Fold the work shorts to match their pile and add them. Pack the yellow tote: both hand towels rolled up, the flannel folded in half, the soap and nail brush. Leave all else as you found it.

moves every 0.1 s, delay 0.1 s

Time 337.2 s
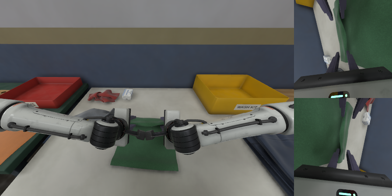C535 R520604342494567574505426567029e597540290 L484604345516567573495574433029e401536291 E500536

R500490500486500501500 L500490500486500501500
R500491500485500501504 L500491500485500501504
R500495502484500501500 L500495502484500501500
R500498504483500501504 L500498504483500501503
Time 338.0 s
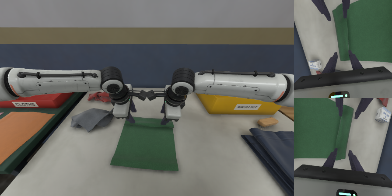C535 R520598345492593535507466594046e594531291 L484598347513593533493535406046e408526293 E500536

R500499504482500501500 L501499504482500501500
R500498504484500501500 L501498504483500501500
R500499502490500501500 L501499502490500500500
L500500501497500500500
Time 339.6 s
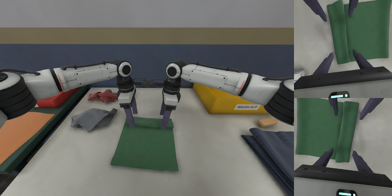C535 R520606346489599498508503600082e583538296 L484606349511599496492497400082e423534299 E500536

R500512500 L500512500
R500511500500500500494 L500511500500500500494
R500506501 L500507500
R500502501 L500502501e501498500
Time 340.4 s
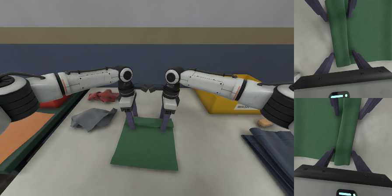C535 R520611346489599497508503600076e582540296 L484611349511599496492497400076e424536299 E500536

hold
L500501501
R500500500500500500504
hold
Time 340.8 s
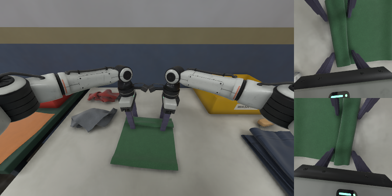C535 R520611346489599497508503600069e582540296 L484611349511599496492497400070e424536299 E500536

L500500500
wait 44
R500500500500500500493 L500500500500500500493
R500500501
L500500501
R500500501500500500504
hold
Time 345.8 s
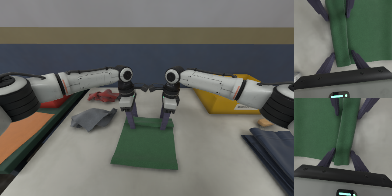C535 R520611347489599497508503600063e582540297 L484611350511599496492497400063e424536300 E500536

hold
R500500500500500500495 L500500500500500500494
R500500501 L500500501
R500500502500500500490 L500500503500500500495
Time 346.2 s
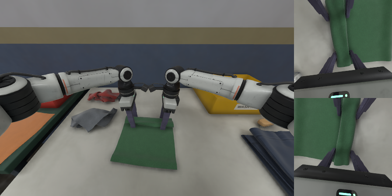C535 R520611347489599497508503600064e582540297 L484611350511599496492496400057e424536300 E500536

R500500503 L500500504
R500500504500500500492 L501500503500500500494
R500500504e497497500 L501500503
R500500503500500500494e500497499 L501500503500500500494
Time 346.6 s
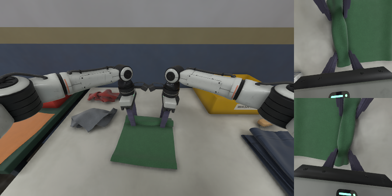C535 R520611348489599497508504600046e581540297 L484611351511599495492496400047e425536300 E500536

R501500503e499498500 L500500504
R500500504500500500495 L500500504501500500494
R500500504 L500501503
R500500503500500500494 L500500503500500500494
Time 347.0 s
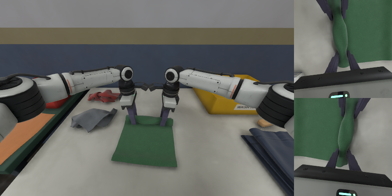C535 R520611350489599497508504600035e580540297 L484611352511599496492497400035e427537300 E500536

R500500503 L500500504
R500500503500500500494 L500500504500500500495
R500500504 L500500503
R501500503 L500500503
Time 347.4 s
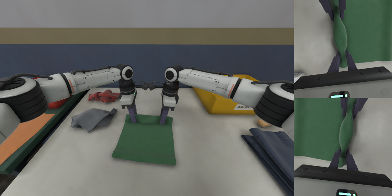C535 R520611351489599497508504600023e578540297 L484611354511599496492496400024e428537300 E500536

R501500502
hold
hold
R500500500500500500504
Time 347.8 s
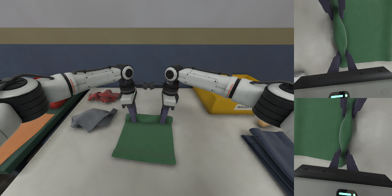C535 R521611352489599497508504600023e578540298 L484611355511599496492496400024e429537300 E500536

R500500500501500500509 L500500500500500500509
R500499499 L500499499501500500500
R500498497501500500518 L500498498501500500517
R499498497501500500500 L500498497502500500500
R499497497502500500509 L500497497502500500520
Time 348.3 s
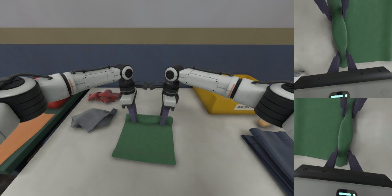C535 R521611351489599498508503600041e579540297 L484611354511599496492497400030e428537300 E500536

R500497497 L500497497
R500497497502500500500 L500497497501500500500
R500494496504500500500 L500494496504500500497
R500490495505500500497 L499490495506500499500
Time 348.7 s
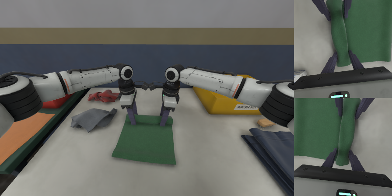C535 R520610350489599501508500600050e581539297 L484610353511599499492500400050e425535300 E500536

R500488494506500500500 L499488494506500499507
R500488494506500499495 L500488494506500499497
R500488494506500499505 L500488495506500500500
R499489495506500500500 L500489494506500500500
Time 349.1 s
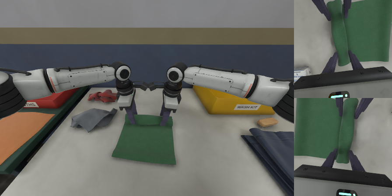C535 R520605348490599510508491599049e587536295 L484605351512599509492510401047e418532298 E500536

R500493497 L500494496
R500498499501500500500 L500498499
hold
hold
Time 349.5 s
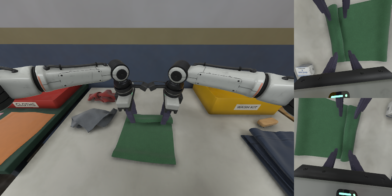C535 R520602346490598516508485598045e589534294 L484602349512598514492515401044e415529296 E500536

hold
L500500500500500500504
hold
hold
hold
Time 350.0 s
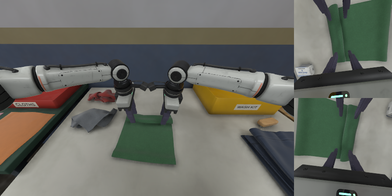C535 R520602346490598516508485599045e589534294 L484602349512598514492515401044e415530296 E500536

L500500500500500500497
R500501500500500500495 L500501500500500500493
R500504501499500500500 L500504500
R500507502499499500491 L500507501499500500488
R500508502499499500500 L500508502498500500500
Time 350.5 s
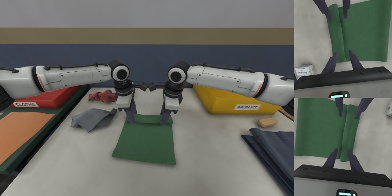C535 R520603346490598515508485599044e589535294 L484602349512598514492515401041e415530297 E500536

R500508502499500500495 L500508502498499500495
R500508502498500500500 L500508502
R500508502 L500509501e504501502
R500508501e499499500 L500509501
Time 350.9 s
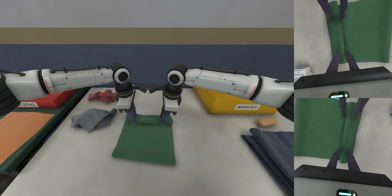C535 R520606347490599513507488599031e588537294 L484606350512599512493513401031e416532297 E500536

R501508500 L500508500500500500500
R500508500 L500508500
R500508500500500500495 L500507501500500500495
R500505501501500500500
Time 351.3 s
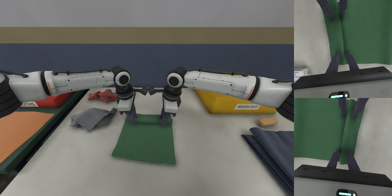C535 R520609347490599513507488599031e588536295 L484609350512599511493512401031e417533297 E500536

R500502501502500500490 L500502501501500500490
R500501501 L500502501502500500500
R500501501501500500493 L500501501502500500490
R500501501501500500500 L499502501502500500493
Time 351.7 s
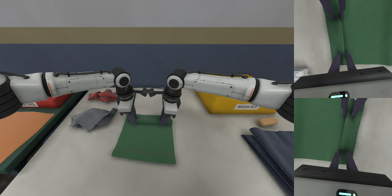C535 R520610348490598515507486599021e588537294 L484610351512598513493514401021e416533298 E500536

R500502501502500500495 L499502501501500500491
L499502501501500500495
R501502501501500500497 L500502501501500500497
R501501502502500500500 L500502501502500500500
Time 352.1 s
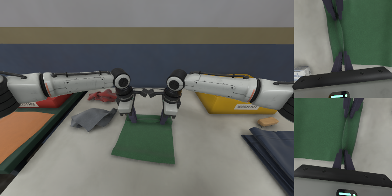C535 R520610348490598517507483598010e588537294 L484609351512598516493517402009e416533297 E500536

L499502502502500500495
R500502502501500499500 L499502502
R500502502502500499500 L499502501501500500500
R500501501503500500500 L499504500502500500500
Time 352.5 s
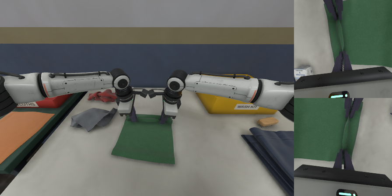C535 R520609349490598520507481598007e589537294 L484609352513597519493520402005e415532297 E500536

R501501501503500500500 L499503500503500500500
R501501501503500500500 L499503500503500500500
R500500502503500500500 L499502501503500500500
R500497503505500500500 L499500502504500500500
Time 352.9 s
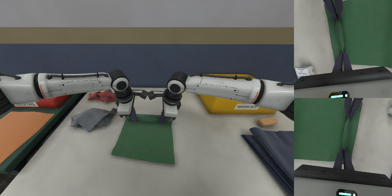C535 R520609349490597524507476597007e590536294 L484609352513596523493524403005e413532296 E500536

R500494504506500499500 L499497504506499500500e496494498
R500493504506500499500 L499495505507499500500e497491498
R500492504506500500500 L499494504507500500500e496495498
R501493504507500500500 L500493504506500500500e496497498
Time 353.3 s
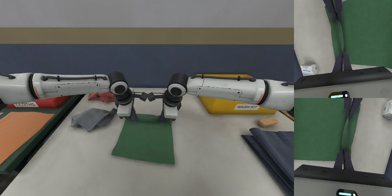C535 R520608350491594532506469595006e592535293 L484608353513594531494532405005e411530295 E500536

R501492504507500500500 L501492504506500500500e495495497
R501493503507500499500 L500492504507500500500
R500494503506500499500 L500493503506500500500
R500496502 L500496502503500500500
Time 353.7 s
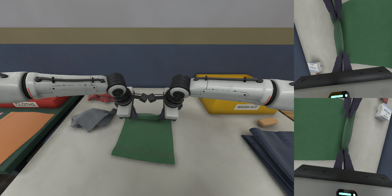C535 R521604352492591542506459591006e593534292 L484605355514591540494541409005e410529294 E500536

hold
R500500500
hold
R500499502502500500500 L500499502502500500500
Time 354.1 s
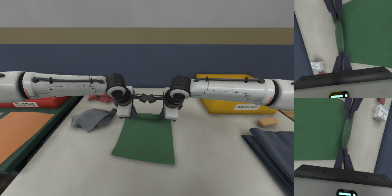C535 R521603353492589544506456590006e594534292 L485603355514590542494543410005e409528294 E500536

R501494508507500500500 L500495508507500499500
R501492515511500499500 L500492515512500499500
R501495519513500499500 L501495519514500499500
R501499520513500499500 L501499520513500499500
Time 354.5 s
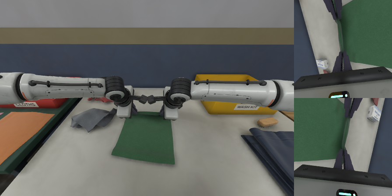C535 R521601357493584554506446584006e594533291 L485601360515584553494554416005e408528294 E500536

R502501520513500499500 L501500520513500499500
R501502517513500499500 L500502517514500500500
R501508507514500499500 L500508507514500500500
R500511498513500500500 L500511498513500499500
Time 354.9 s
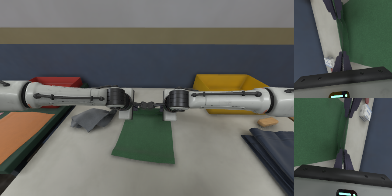C535 R521602365494572569505431572006e594537292 L485602367516572568495569428005e408532294 E500536

R500510494510500500500 L499510494510500499500e496512499
R500508493508500499500e500508500 L499508493508500499500e500503500
R500507492507501499500 L499507493507500500500e496511499
R500506493506501500500 L500506493506500500500
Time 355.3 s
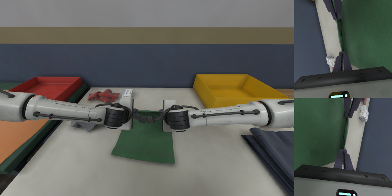C535 R521606362494561579504421561006e595542291 L485606365517561578496579439005e407536294 E500536

R500504496503500500500
L500501498
R500500500
hold
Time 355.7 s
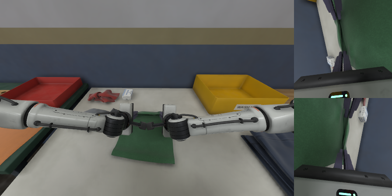C535 R521608360495558582504418558006e594544291 L485608363517558580496581442005e406541294 E500536

hold
R500500497501500500500 L500500498502500500500
R500499495503500500500 L499500495503500500514
R500499495 L499500496502500500503
R500499498500500500504 L500499498500500500505
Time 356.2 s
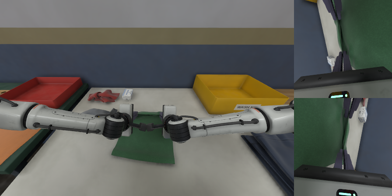C535 R521608359495556583504417556006e595545291 L485608362517556581496583444005e405542293 E500536

hold
R500499500499500500509 L500499500
L500499500499500500496
R500498499499500500500 L500498499499500500510
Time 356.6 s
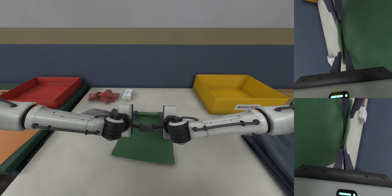C535 R521607359495556582504418557014e595545291 L485607361517556581496583444006e405542293 E500536

R500497496497500500500 L500497496497500500500
R499497492496500500500 L500496492495500500500
R499496490495500500500 L500495490495500501500
R499496491494500500507 L500496490494500501505
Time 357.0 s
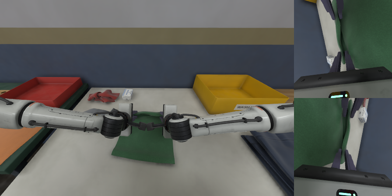C535 R521606357495559580504420560015e595543291 L485606360517560578496580440016e404539293 E500536

R500495495491500500500 L500495495491500501500
R500494499488500501511 L499494499489500501505
R500492501487500501500 L500493501487500500500
R500492500487500501504 L500493500487500500504
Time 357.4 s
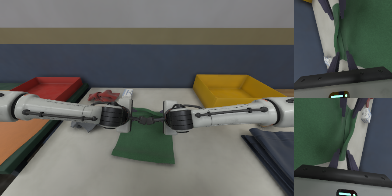C535 R521604355494569572505428570026e596539291 L484604357516569571495572431026e404534293 E500536

R500492499487500501500 L501492500487500501500
R500493500486500501503 L500492500486500501500
R500496503485500501500 L500496503485500501500e511489503
R500500505484500500500 L500500505483500501505
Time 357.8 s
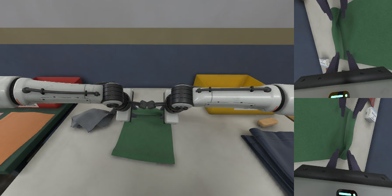C535 R521600355493582556506444583033e595534291 L484600357515582555494556418030e406528293 E500536

R501502507483500501500 L500501506482500501500
R500501507482500501505 L501502506483500501500
R501501506482500501500 L501501506483500501500
R500500506483500501500 L500501506483500501505
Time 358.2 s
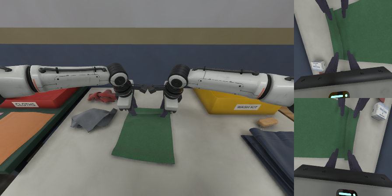C535 R521601357492594533507467594038e589533293 L485600360513594532493533406035e414528296 E500536

R501501506483500501500 L500500506483500501500
R500500505484500501500 L501500506484500501500
R500500503491500501500 L501500503490500501500
R500500501498500500505 L500500501
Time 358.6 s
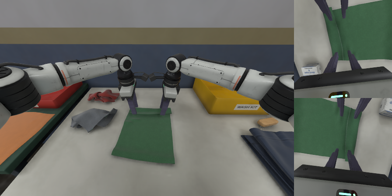C535 R521600360489599508506493600038e577535297 L485600362512599507493508401040e429532300 E500536

hold
L499499501501499500500
L499500501
R501500501500501500497
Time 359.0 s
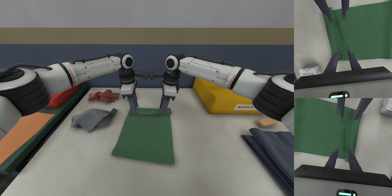C535 R521600360489599506506495600043e576535298 L485600362512599504493505400040e431532300 E500536

hold
hold
R501503508501498499500e493497501 L500503506501499500500
R502506515501497499500 L501506512501497501505
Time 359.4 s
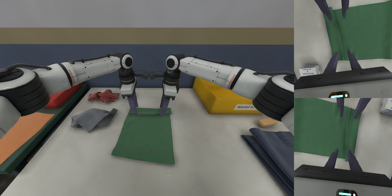C535 R521600360489599506507495600040e576535298 L485600362512599504493505400040e431532300 E500536

R503507518501497499500 L501508514501497501500
R504507518501497499503 L502507514502497501503
R503507518502497499500 L501507514502496501500
R502507517502497499500 L501507513501497501500
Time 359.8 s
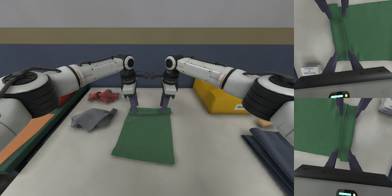C535 R523603367491599506502494600040e569536299 L485603368510599506497507400045e437534301 E500536

R502508511 L501508509501498501500
R500509505 L501510504
R500510503500500500500 L500510502500500500500
R500511503 L500510503
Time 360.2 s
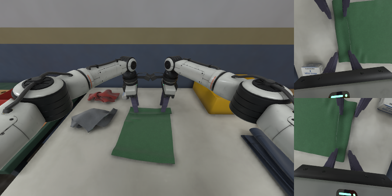C535 R523607372491599508500492600043e563539300 L486607372509599508501508400043e443537301 E500536

R500511502 L500510502
R500509501500500500496 L500510501500500500494
R500506500499500500500 L500506500499500500500
R500506499498500500491 L500505499498500500490
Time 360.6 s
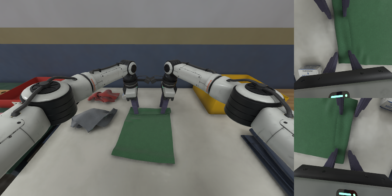C535 R523610373491599507499493600043e561541300 L486610373509599507501507400043e446540301 E500536

R500505498 L500505499
R500505498498500500486 L500505499499500500495
R500505498 L500505498498500500500
R500505498499500500495 L500505498498500500495
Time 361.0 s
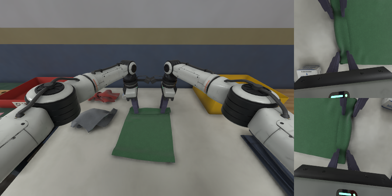C535 R523611372491599505499495600028e558542300 L486611372509599505501505400029e448540301 E500536

R500505498498500500500 L500505497498500500500
R500505498498500500494 L500505497498500500494
R500505497 L500505497
R500505498499500500494 L499505497499500501493
